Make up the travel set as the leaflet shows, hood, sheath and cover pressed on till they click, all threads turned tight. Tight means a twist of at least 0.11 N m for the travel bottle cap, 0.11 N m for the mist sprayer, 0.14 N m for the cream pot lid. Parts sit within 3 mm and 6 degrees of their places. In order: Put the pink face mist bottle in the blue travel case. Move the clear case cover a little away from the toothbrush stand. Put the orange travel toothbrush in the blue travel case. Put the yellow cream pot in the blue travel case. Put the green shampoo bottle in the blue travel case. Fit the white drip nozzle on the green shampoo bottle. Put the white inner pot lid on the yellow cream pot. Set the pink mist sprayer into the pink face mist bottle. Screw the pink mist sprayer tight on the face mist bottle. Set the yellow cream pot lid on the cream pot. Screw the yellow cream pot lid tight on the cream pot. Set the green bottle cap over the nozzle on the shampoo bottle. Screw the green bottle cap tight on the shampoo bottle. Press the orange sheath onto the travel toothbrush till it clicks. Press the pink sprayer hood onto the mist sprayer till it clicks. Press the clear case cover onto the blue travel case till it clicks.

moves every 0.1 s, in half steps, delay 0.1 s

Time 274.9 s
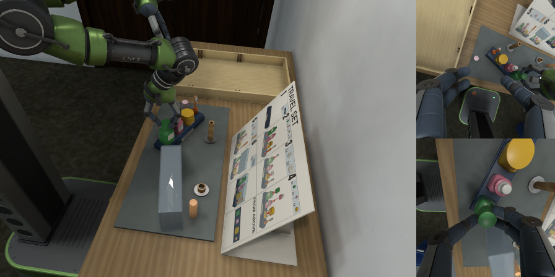C545 R473648411507600499600493493021t500481644i512518647m488519646e416556375 L468608465539590484509478403050t500534645i512467647m488467647e368571453

R499502502502620501500
R499502502502604501500
R500502500502592501500
R500502500501586498500
R500502500501584498500
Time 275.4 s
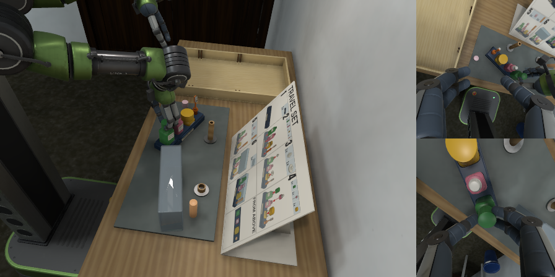C545 R473648411503600495564494423021t500481645i512518646m488519646e408562368 L468608465539590484509478403050t500534645i512467647m488467647e368571453

R498502499501584498500
R498502499501584498500
R498498499500490500500
R497498500
Rt500512496i500492498
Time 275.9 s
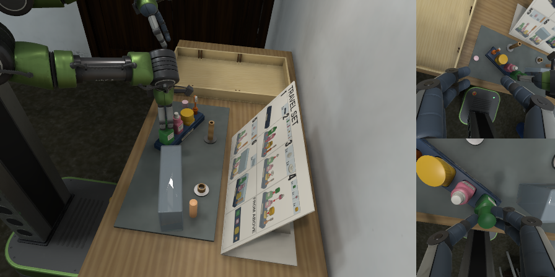C545 R473648411500600494520494402020t500481645i512517646m488519646e401566365 L468608465539590484509478403050t500534645i512467647m488467647e368571453

hold
hold
R497502497501500498500
R497504497501506498500t500519492i500486495m500484494
R498506499501514498500t500525488i500481492m500479491
